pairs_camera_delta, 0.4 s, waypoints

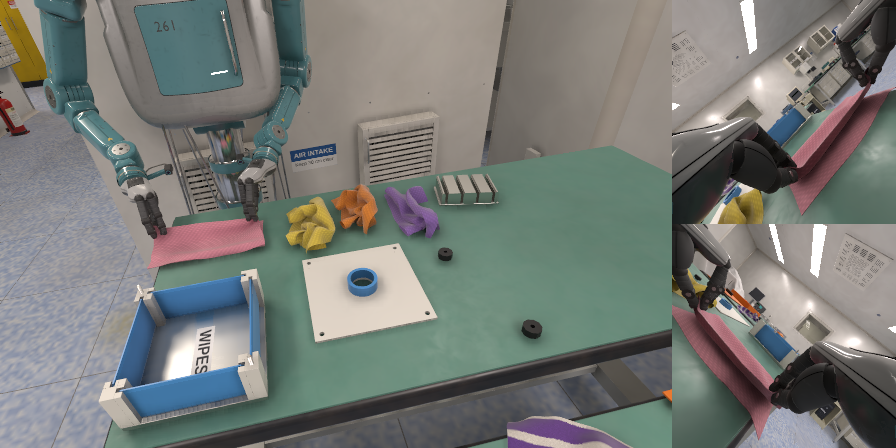R -403 16 844, 32 94 10, 37 -3 -93, 0, tips 14 41 125, 24 48 125, 3 47 125. L -198 -20 868, 0 100 6, 15 -6 99, 0, tips 15 -39 124, 20 -50 125, 5 -47 125. Base. Camera 503, -8 -81 -57

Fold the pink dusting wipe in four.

R: position x=-1 y=-1 z=+2 rotation rx=+0.4 ry=+0.1 rz=-0.1 thumb thumb_x=+2 thumb_y=+16 thumb_z=-6 index index_x=-5 index_y=-12 index_z=-5 middle middle_x=+1 middle_y=-5 middle_z=-3 | L: position x=-1 y=-1 z=+2 rotation rx=+0.3 ry=-0.1 rz=+0.1 thumb thumb_x=+2 thumb_y=-17 thumb_z=-7 index index_x=-1 index_y=+12 index_z=-5 middle middle_x=+0 middle_y=+5 middle_z=-3
